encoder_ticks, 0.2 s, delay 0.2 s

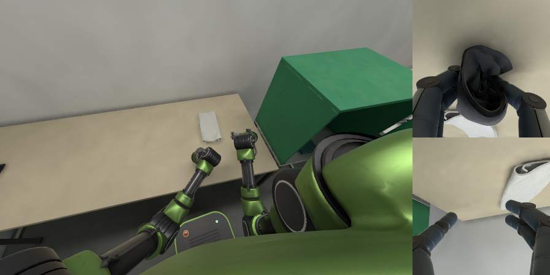R joints 13 -11 125 -36 -74 -77, 514 -377 931, 70 -7 -71, 18 98 7, 68, tips 0 -43 146, 12 42 147, -12 42 147. L joints -50 12 89 -42 -97 -67, 471 -116 820, 28 -20 -94, 47 88 -4, 14, tips 0 15 145, 12 -15 146, -12 -16 146. Torso joints 622. Base. Head -18 55. Camera 101 -24 1617, 54 -18 -82, -31 -95 0
2201,1927,3469,1634,1211,1167,68,0,-43,146,12,42,147,-12,42,147,1474,2189,3055,1567,940,1285,14,0,15,145,12,-15,146,-12,-16,146,622,0,0,2048,1843,2674

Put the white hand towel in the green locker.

2201,1927,3469,1634,1211,1167,68,0,-43,146,12,42,147,-12,42,147,1462,2182,3102,1532,915,1268,0,0,12,144,12,-13,146,-12,-13,146,622,0,0,2048,1843,2674
